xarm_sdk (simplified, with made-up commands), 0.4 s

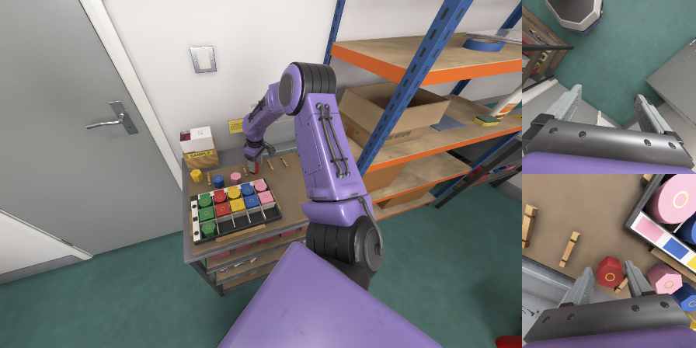R 494 -500 819, 0 0 -100, -17 99 0, 56. L 429 402 1100, 0 0 -100, 0 100 0, 94. Base. Head -50 47. Camera 101 -62 1380, 44 -53 -73, -77 -64 0
right.set_servo_cartesian([494.5, -499.9, 819.4, -179.8, 0.0, -170.2])
right.set_gripper_position(505)
left.set_servo_cartesian([429.1, 402.1, 1099.8, 180.0, 0.0, 180.0])
left.set_gripper_position(850)
base.move(0.0, 0.0, 0.0)
head.move(-50.5, 46.5)

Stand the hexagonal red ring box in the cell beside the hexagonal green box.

right.set_servo_cartesian([494.7, -500.1, 821.2, -179.8, 0.0, -170.3])
right.set_gripper_position(342)
left.set_servo_cartesian([429.2, 402.1, 1099.7, 180.0, 0.0, 180.0])
